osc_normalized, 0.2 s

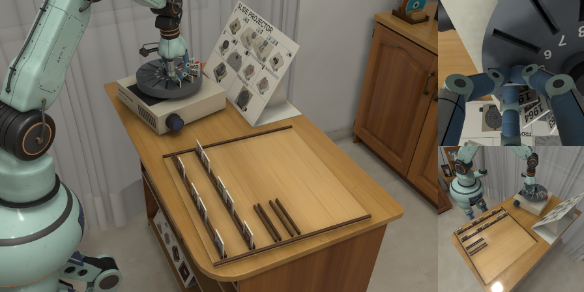R 450 289 152, 7 0 -100, 54 84 4, 0, tips 0 -8 146, 6 2 146, -9 5 147. Base. Camera 9 -994 918, 33 72 -61, 91 -42 0

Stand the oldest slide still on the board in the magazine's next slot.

[0.001, 0.000, -0.003, 0.000, 0.000, 0.000, 0.96, 0.000, -0.043, 0.016, 0.054, 0.031, 0.025, -0.058, 0.032, 0.026, 0.000, 0.000, 0.000]
